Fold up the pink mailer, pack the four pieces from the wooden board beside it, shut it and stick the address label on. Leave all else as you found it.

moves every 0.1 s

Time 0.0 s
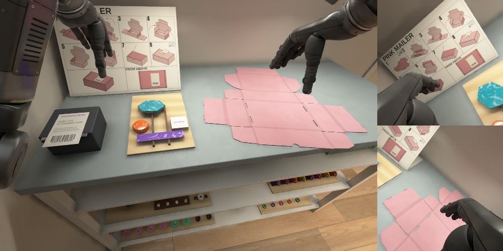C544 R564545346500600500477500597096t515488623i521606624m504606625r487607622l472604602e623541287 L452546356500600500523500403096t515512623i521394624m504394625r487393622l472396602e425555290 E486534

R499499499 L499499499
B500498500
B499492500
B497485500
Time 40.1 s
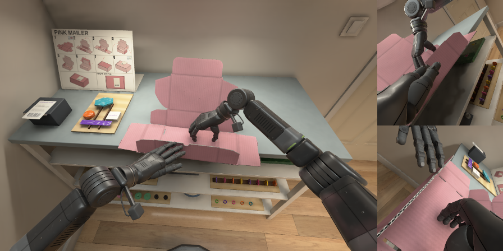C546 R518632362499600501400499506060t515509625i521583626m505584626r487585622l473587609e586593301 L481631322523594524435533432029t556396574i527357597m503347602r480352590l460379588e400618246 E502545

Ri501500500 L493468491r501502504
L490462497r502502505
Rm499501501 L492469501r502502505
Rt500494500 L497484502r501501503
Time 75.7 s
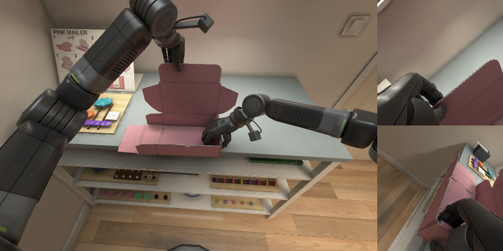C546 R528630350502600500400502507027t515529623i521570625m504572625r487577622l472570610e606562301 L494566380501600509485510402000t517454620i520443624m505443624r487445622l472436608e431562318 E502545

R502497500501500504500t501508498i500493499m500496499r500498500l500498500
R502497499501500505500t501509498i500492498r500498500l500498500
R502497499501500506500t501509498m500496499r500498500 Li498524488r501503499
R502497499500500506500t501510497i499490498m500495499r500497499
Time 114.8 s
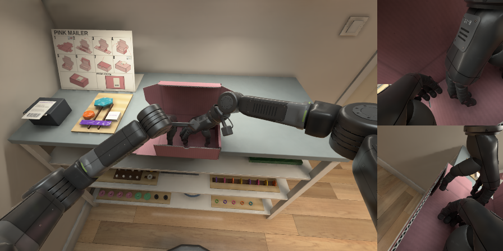C546 R509632356499600498400500507065t516507625i521587626m504588625r488588622l473589609e590563311 L486625358501600502492502400064t515491624i521412625m504411625r487411621l473410609e419604296 E502545

Rt500516499i500491500m500496500 L466501518499501500500
Rt501528496i500486499m500492499 L451501520500506500500t500504500
Rt500527496 L447501514501511499500t499503500i500499500
Rt500520498i500494500m500494500 L450500508504513499500t498503500i500497500m500497500r500497500l499497499
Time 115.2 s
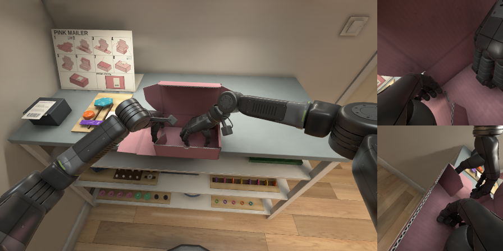C546 R510632356500600498400500507058t516510625i521580625m504585625r488588622l473589609e590563311 L472625363500600501486502401069t517495624i521412625m504411625r487411621l473410609e407601291 E502545

Rt499509499i499500500m500500501 L456498506508512498500t498501500i500498500m500499500r500499500l499498499
Rt499498501i500503501m500503501 L462498505510511497500t499504500i500495500m500495500r500495500l500496498
Rt499495501i500505501m500504501 L468499506510509497500t500501500i500499500m500499500r500499500l500499499
Rt499493501i500506501 L472499509510509496500t500505500i500495500m500494500r500494500l500496499
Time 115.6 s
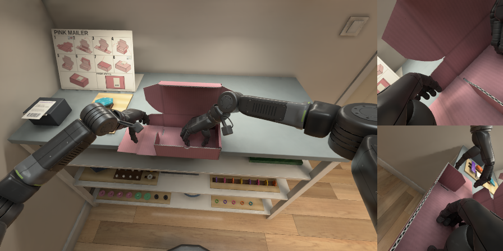C546 R510632356499600497400500507045t516520624i521578625m504582624r488588622l473589609e590563311 L453624366505599514469515406077t515499624i521407625m504408625r487407622l473406607e392597280 E502545

Rt499491501m500505501 L474500515511509496500m500496500r500496500l500496499
Ri500507500 L482501528512511495500
Rt499490501i500508500 L494504540511512495500
L514503534507509497500
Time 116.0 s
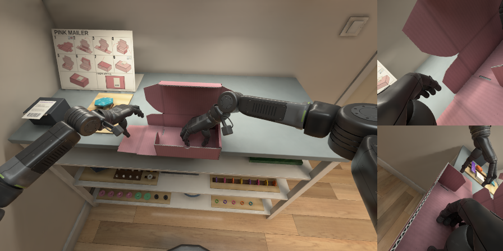C546 R510632357500600498400500507047t516519624i521580625m504582624r488588622l473589609e590563311 L446625376515595528456531416084t515503624i521404625m504404625r487403622l473403606e389595277 E502545

Rt499489501 L531502515503504499500
L533501492498497501500
Ri500506500 L523501477493490503500
L516501472489486505500e506507500
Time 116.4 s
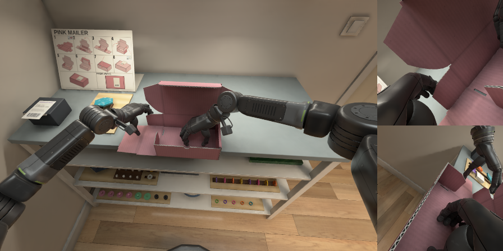C546 R509632356500600497400500507048t516518624i521582625m504582624r488588622l473589609e590563311 L456625376513595526458530414084t515503624i521404625m504404625r487403622l473403606e394599280 E502545

L517502473488485505500
Rm500505501 L521501479488486504500
L526501483488486504500
L530500488489487503500i501501501
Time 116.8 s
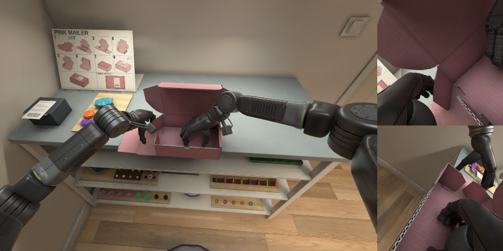C546 R510632356500600498400500507050t516518624i521583625m504582624r488588622l473589609e590563311 L462626367505599514474515405084t515503624i520403625m504404625r487403622l473403606e401602284 E502545

L532500492491488502500
L532500496492491502500
L532500498494493502500t500502500i501499500m500498500r500498500l499498499
L530501500496496501500t500504500i502497500m500496500r500496500l499497498
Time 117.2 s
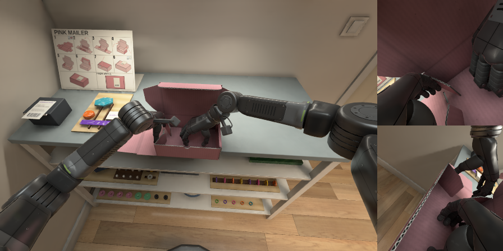C546 R509632356500600498400500507050t516518624i521583625m504582624r488588622l473589609e590563311 L475626363501600502491503400085t514503624i520404626m504403625r487403622l473403606e414604292 E502545

L528502501t501503500m500498500r500498500l499498499
L524503501t502506499i501494499m500496500r500496500l500495497
L521502501t502506499m501495500
L513501501t502506499i499498500
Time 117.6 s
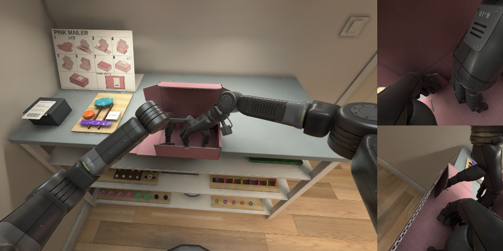C546 R509632356500600498400500507050t516518624i521584625m504582624r488588622l473589609e590563311 L485626363501600501492501400095t515508624i522398625m504399626r487398622l473402606e421606295 E502545

L506500501m500496499l499496498
hold
Lt501501499m501496499
Lt501500499
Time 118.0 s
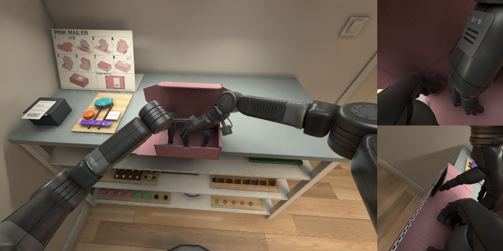C546 R509632356500600498400500507050t516518624i521584625m504582624r488588622l473589609e590563311 L486626362501600501492501400096t515511623i521398625m503399625r487398622l473400605e423606296 E502545

L494499502m501496499
L478499501502500500500m501495499
L463498500504500500500t500499500
L456497498505500500500t500498501e459496479
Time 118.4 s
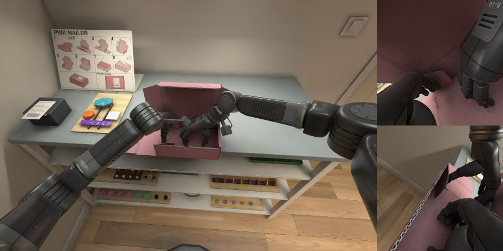C546 R509632356500600497400500507050t516519624i521584625m504583624r488588622l473589609e589563311 L480626362501600503492503400096t516509623i521398625m504396625r487398622l473400604e415606292 E502545

L456496496506500499500t500496501m500499500e458494476
L457496494508500499500t499499501m500502501
L464496495507500500500t499501501m500503501
L480497498
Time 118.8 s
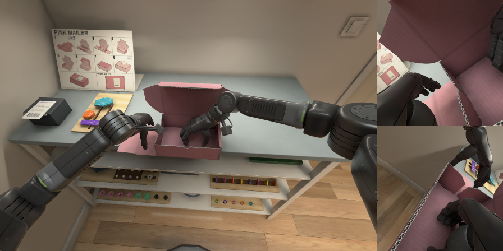C546 R509632356500600498400500507050t516518624i521584625m504583624r488588622l473589609e590563311 L461624360502599514492514401096t515508624i521398625m504396625r487398622l473400604e400603282 E502545

hold
L501501501
hold
L501501501500500500500
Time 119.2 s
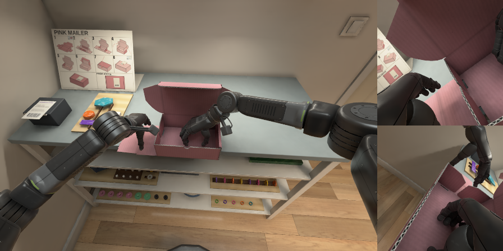C546 R509632356500600497400500507050t516518624i521584625m504583624r488588622l473589609e590563311 L459624360501599515492515401096t515509624i521398625m504397626r487398622l473400604e398603281 E502545

hold
Li500499500
Lt500506498i500492497m500497498r500498499
Lt499515493i500483491m500488494r500492496l499495497
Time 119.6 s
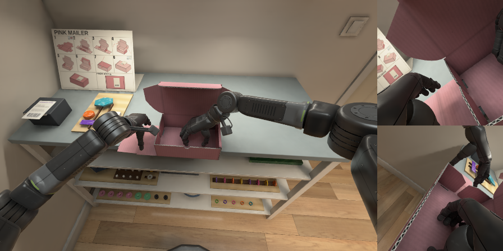C546 R509632356500600498400500507050t516518624i521584625m504583624r488588622l473589609e590563311 L459624360502599515492515401096t515509624i521397625m504397625r487397621l473400604e398603281 E502545

Lt498522487i500479487m500479488r500486493l499489493
Lt501521485i500479484m500478486r500478487l498481486
Lt498514489l498482484
Lt501506494m500492494
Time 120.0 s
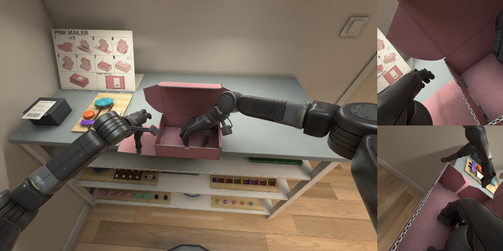C546 R509632356500600498400500507050t516518624i521584625m504583624r488588622l473589609e590563311 L460624360502599515492515401096t515534609i521373609m504373611r487376610l471383593e398603281 E502545

Lt501502497r500494495
Ll499496496
L495502496500501500500l499496496
L480507482501505500500l499496495
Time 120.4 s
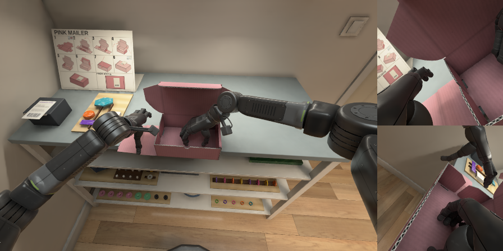C546 R509632356500600497400500507050t516518624i521584625m504583624r488588622l473589609e590563311 L459624359502599515492515401096t516536606i521370607m504370609r487370605l470378587e398603280 E502545

L466512468502509500500t499499501i500501500m500501500r500502502l500499498
L462515460504510499500t499495504i500503502m500503501
L466517457505510498500t500499501i500500501m500501500
L473519455507509498500t500494504i500503502m500502501e459457443
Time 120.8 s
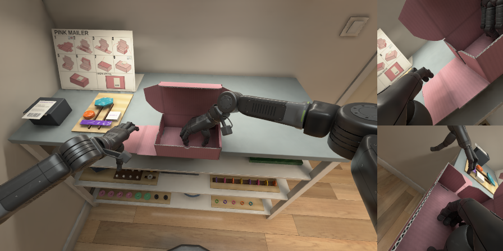C546 R510632357500600498400500507050t516518624i521584625m504583624r488588622l473589609e590563311 L445630344505598520479521404096t515533608i521372608m504372609r487372607l470377585e380593259 E502545

L480521456509508498500t500499502i500502502m500502503r500503503l500501502e466451452
L488521463509507497500t500498503i500504504m500503504l501502503e478460464
L491521469509506497500t500499502i500499500m500499500
L496525476509504497500t500488507i500507504m500504501r500501501
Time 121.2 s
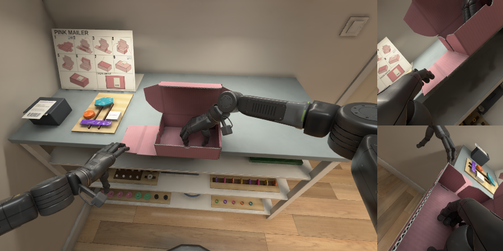C546 R510632357500600498400500507050t516518624i521584625m504583624r488588622l473589609e590563311 L438638329511594533471535411096t515531611i521375611m504374612r487374609l471379588e370578242 E502545

L502535488511500497500t500500501i500502501m500502501l500501501
L507542501513496496500t500495503i500506504m500504502
L508532515510496497500t501487506i500509505m500505503
L506515525505497499500t500502499i500499500m500499500
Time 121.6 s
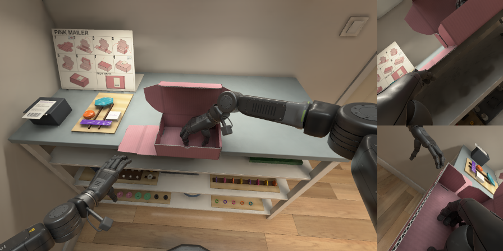C546 R510632357500600498400500507050t516518624i521584625m504583624r488588622l473589609e590563311 L440651327515587546475549416096t515526615i521379614m504377613r487375610l471380589e381598227 E502545

L503496527t500508495i500495497m500498500
L500486521499500500500t500509495i500495498m500499501r500503502l501501501
L499474513497503501500t500501499i500502501m499500500l501502502e478470527
L499465509495505502500t500491505i500507504m500502501r500504503l501504504e472455531
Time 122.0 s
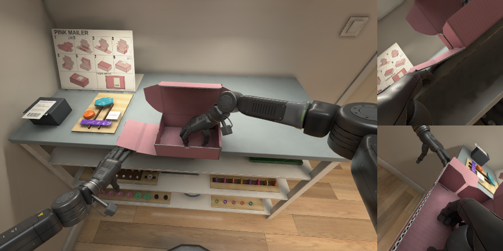C546 R510632357500600498400500507050t516518624i521584625m504583624r488588622l473589609e590563311 L440647336515587547474550417096t515528613i521378614m504378615r487377611l471381590e378596236 E502545

L501462507494506502500t500480509i500512505m500505501r500503502e474450532
L504463506493507502500t501476509i500513505m500506501r500505503l500504504e480452529
L506468506494508503500t502470507i499515505m500507502
L507473507495509503500t501477504i499511504m500505502r500504503l500503503
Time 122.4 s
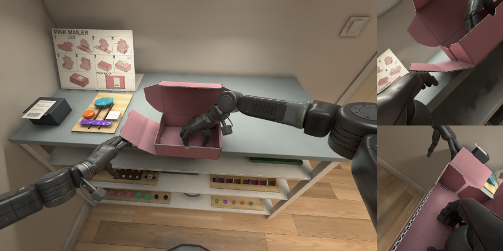C546 R510632356500600498400500507051t516518624i521584625m504583624r488588622l473589609e590563311 L441632338516591539465542416096t516502624i521394620m504385616r487382614l472385594e370577247 E502545

L506479508496510502500t501482501i500509503m500505502r500503503l500503503
L506480509496510501500t499529493i501492500m500502506r500505504l500505504
L507481509497510501500t499529495i501489499
L509482509497510502500t499521497i500494500m500504506r500506503l500505504
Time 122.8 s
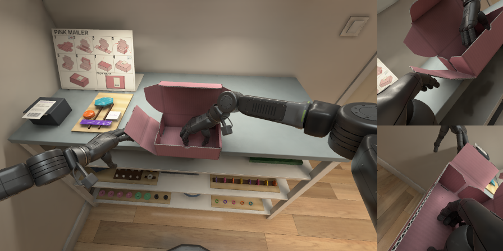C546 R510632357500600498400500507051t516518624i521584625m504583624r488588622l473589609e590563311 L444624340519593532452537420096t516511622i521393622m504388622r487387619l472390598e369570253 E502545

L510483509497509502500i500499500m500503502
L511484509497510502500i500501501m500503501l500505503
L512488511498513501500t500497501m500502500r500503502l500503502
L512491513500517499500t500487503i500505502m500505501r500505501l500503502
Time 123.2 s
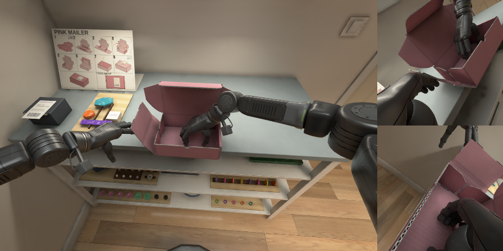C546 R510632356500600498400500507051t516518624i521584625m504583624r488588622l473589609e590563311 L447618343521594526440533427096t515514622i521392623m504392625r488391621l472395602e370568259 E502545

L512493514502519497500t500473504i500513503m500509501r500505501
L513493515503519496500t500469503i500515503m500510501r500505500l500503502
L514494515503519496500t500505499i501500500m500502500r500503500l500503502
L515495514503520496500t500514498i501496499m500501500r500505500l500504502
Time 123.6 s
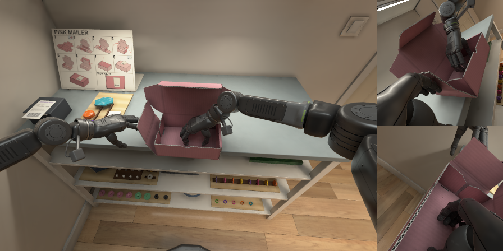C546 R510632356500600498400500507051t516518624i521584625m504583624r488588622l473589609e590563311 L452615348530593522426537444067t515487626i520407627m504402626r488397621l472398604e373572266 E502545

L516497513503520496500i501493498
L517499513503519495500t500503499i501498499m500502500l500501500
L518499513502519494500t500497501i500499500m500501500r500503500l500502501
L518500513502519494500t500486501i500506501m500503500r500505500l500504502
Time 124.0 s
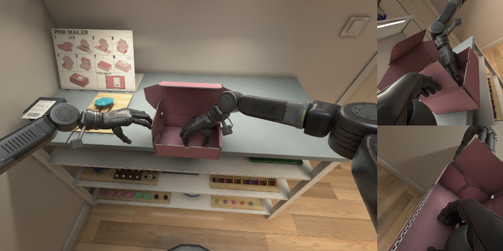C546 R510632356500600498400500507051t516518624i521584625m504583624r488588622l473589609e590563311 L459614353543589515416546471085t515502625i521404626m504402626r488402621l472401605e380581275 E502545

L519501513502518495500t501472500i499513501m500507500
L520503512501517495500t501469498i500513501m500509500r500504500l500503502
L522505511501516496500t502465492i500517498m500513499r500504500l500503501
L524507509500515496500t501478493i500512497m500512498
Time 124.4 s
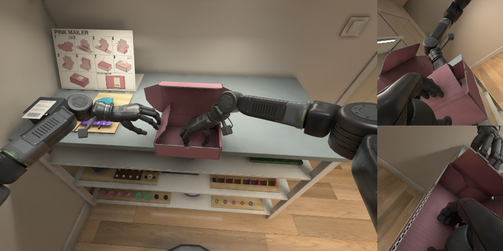C546 R510632357500600498400500507051t516518624i521584625m504583624r488588622l473589609e590563311 L467614357554584505416554494036t517468623i521423627m504412625r488407621l472407608e391588287 E502545

L527509507500513498500t500497498i500504498m500506499e527505524
L528511505500510500500t499515503i500497500m500505500r500509500l500506501
L523513503500506502500t498529505i500486502m500498501r500507500l499503500
L519519501500503504500t497531504i500484501m500495501r500503500l499497499
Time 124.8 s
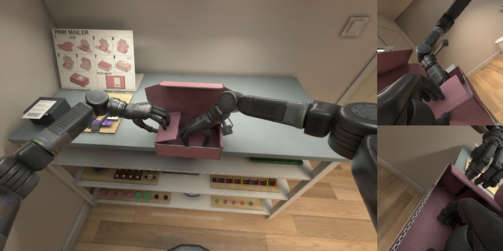C546 R510632356500600498400500507053t516516624i521584625m504583624r488588622l473589609e590563311 L475615359557582498418557506029t517468621i521428624m504420624r488414621l473415610e401589295 E502545

L511515501500501504500t498525502i500485501l499495499
Lt499516500i500490500
Lt500504500i500497500l499496499
Lt501496500i500502500
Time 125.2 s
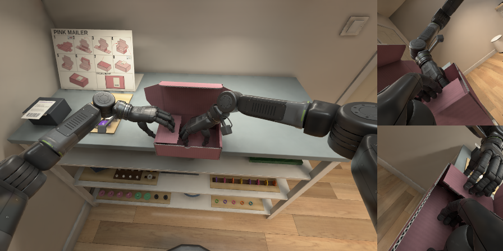C546 R509632356500600498400500507053t516516624i521584625m504584624r488588622l473589609e590562311 L478619359554584497416554507072t514499624i521410625m504414625r488414621l472412610e402590296 E502545

Lt501493500i500504500
hold
Lt500499500i500501500m499500500r500501500l501500500
L502503500500500505500t500496500i500504500r500502500l501504500
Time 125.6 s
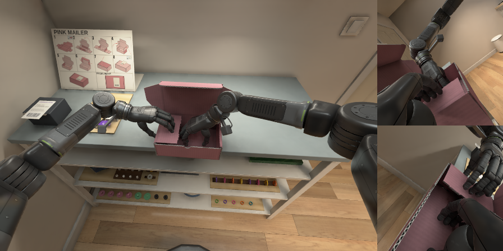C546 R509632356500600498400500507053t516516624i521584625m504584624r488588622l473589609e590563311 L478619359554584497416554507065t515493624i521413625m504413625r488414621l472410609e402590296 E502545

L504505500500500510500t500493500m500502500r500504500l500507500
L505506500501500513500t500493500r500504500
L504506500501500514500t500494500i500504500m501504500r500504500l500504500
L503506500501500513500t500494500i500504500m500504500r500504500l500503500
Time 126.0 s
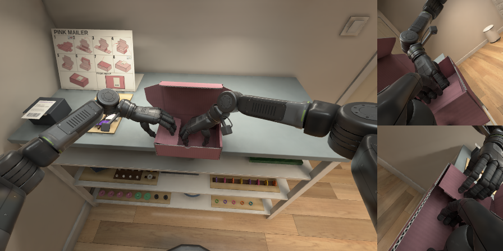C546 R509632356500600498400500507053t516516624i521584625m504584624r488588622l473589609e590563311 L478621358542591498410542507057t515487624i521416625m504415625r488418621l472417609e402587298 E502545

L502506501501500512500i500505500m500504500r500504500l500503500
L501506501501500511500t500495500i500505500m500504500r500504500l500503500
L501506501501500510500t500495499i500505500m500504500r500504500l500503500
L501505501501500509500t500495499i500505500m500504500r500504500l500504500
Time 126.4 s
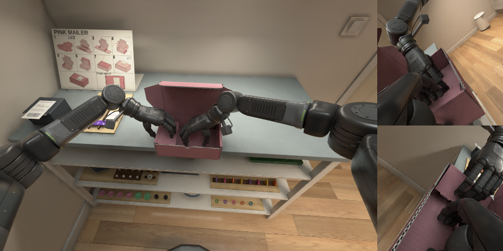C546 R509632356500600498400500507053t516516624i521584625m504584624r488588622l473589609e590563311 L478624359525597499404525508047t515482624i521421625m504420625r488423622l473421609e402584300 E502545

L500505501501500509500t500495500i500505500m500504500r500504500l500504500e501490506
L500507501500500510500t500495500i500505500m500504500l500503500
L500509501500500511500r500501500l500503500
L500511501501500512500t500495499i500505499m500503499r500501500l500504500
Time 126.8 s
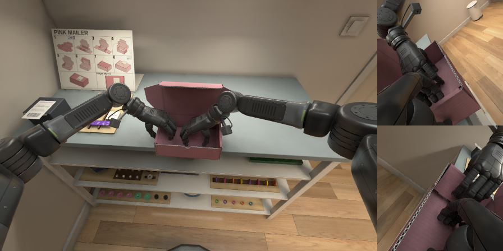C546 R509632356500600498400500507053t516516624i521584625m504584624r488588622l473589609e590563311 L477626359512599500401512508038t515478624i521426625m504424625r488427622l473426609e403580302 E502545

L500511501501500511500m500503499r500501500
L499508501501500508500i500504500m500503500l500503500
L499504501500500505500t500497499i500504500
L499501501500500504500t500495499i500504500m500502500r500501500
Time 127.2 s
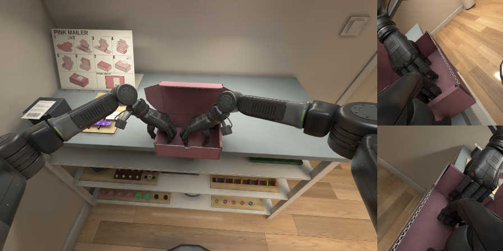C546 R509632356500600498400500507053t516516624i521584625m504584624r488588622l473589609e590563311 L476629359500600501400500508031t515474623i521429625m504427625r488428621l473429609e405579304 E502545

L499500501t500494499i500504499m500503499l500502500
L499500501500500500500t500494499i500505499r500501500
L498499501500500497500t501494499i500506499m500503500r500501500l500502500
L498498501500500495500t501493499i500506499m500503500r500501500
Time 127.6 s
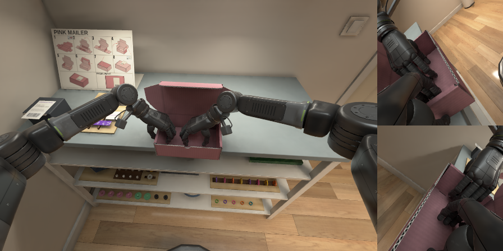C546 R509632356500600498400500507053t516516624i521584625m504584624r488588622l473589609e590563311 L475629359499600501400499508026t515470623i521430625m504429625r488429621l473431609e404579304 E502545

L498498501500500495500t501492499i500508499m500504500r500502500
L497498502499500495500t501491498i500509499m500505499l500502500
L497497502499500495500t501490497i500510498m500506498r500502500
L498497501500500495500t501488496i500511497m500507498r500502500l500503500
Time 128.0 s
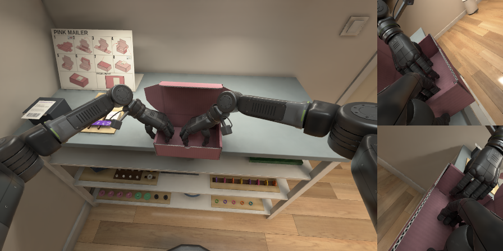C546 R509632356500600498400500507053t516516624i521584625m504584624r488588622l473589609e590562311 L475629359507600500401507508022t516468623i521431625m504430625r488430622l473433609e403580302 E502545

L498497501500500495500t501488496i499512497m500507498
Lt501487496i499513497m500507498r500503499
L499496501499500498500t501486496i499513497m500508498
Lt501484495i500514496
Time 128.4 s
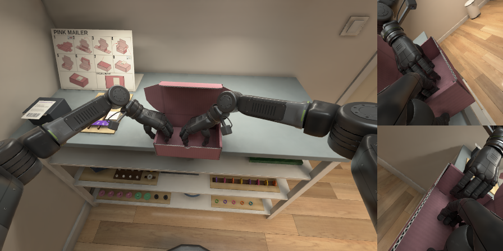C546 R509632356500600498400500507053t516516624i521584625m504584624r488588622l473589609e589562310 L474629358511599500401511509021t516467623i521432625m504431625r488432621l473434609e402581301 E502545

L499496501500500499500t502483494i500515496m500509498l500501500
Lt502481493i500516495m501509497
Lt502480493m501510497
Lt502479492i499517495r500502500l500502500
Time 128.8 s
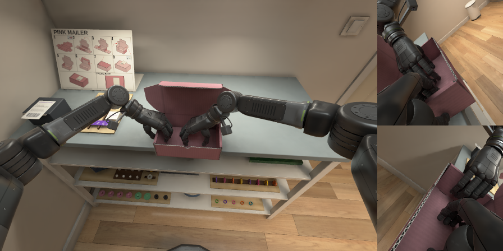C546 R509632356500600497400500507053t516516624i521584625m504584624r488588622l473589609e589562310 L474628358513599500401513509020t515467623i521433625m504432626r488432621l473435609e402581301 E502545

Lt502477491m500510496
Lt502477490i499518494m500510496r500502500
Lt502476490m500510497r500503500l500502500
Lt503476490i500517495l500502499
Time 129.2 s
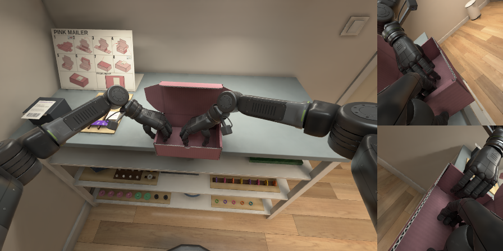C546 R509632356500600497400500507053t516516624i521584625m504583624r488588622l473589609e590562310 L474628358512599500401512509014t515465623i520436625m504436625r488434621l473436609e402581301 E502545

Lt503475489i500516495r500503499
L502496501500500499500t503473488i500516495m501508497r500503499l500502500
L502495501t503472487i499516494m500508497l500501500
Lt503471486i499515494m500507497
